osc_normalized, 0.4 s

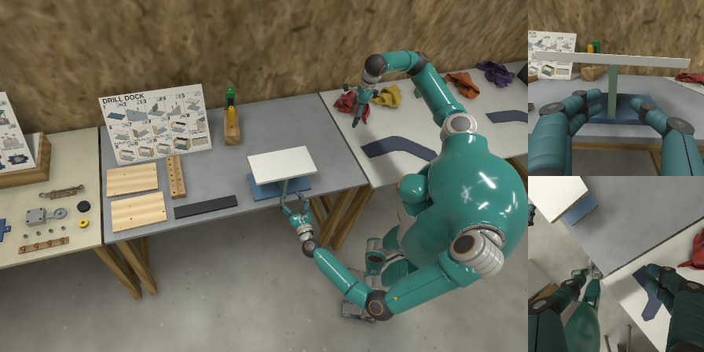R 378 -296 313, 0 0 -100, 0 -100 0, 84, tips 0 -51 146, 12 49 147, -12 50 147. L 553 -6 79, 50 -87 1, -87 -50 0, 40, tips 0 29 145, 12 -28 146, -12 -27 147. Base. Camera 561 758 1235, 9 -58 -81, -97 -24 7

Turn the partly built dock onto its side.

[0.000, 0.000, 0.000, 0.000, 0.000, 0.000, -0.33, 0.000, 0.000, 0.000, 0.000, 0.000, 0.000, 0.000, 0.000, 0.000, 0.127, -0.156, -0.035, 0.008, 0.012, 0.000, 0.36, 0.000, 0.000, 0.000, 0.000, 0.000, 0.000, 0.000, 0.000, 0.000, 0.000, 0.000, 0.000]
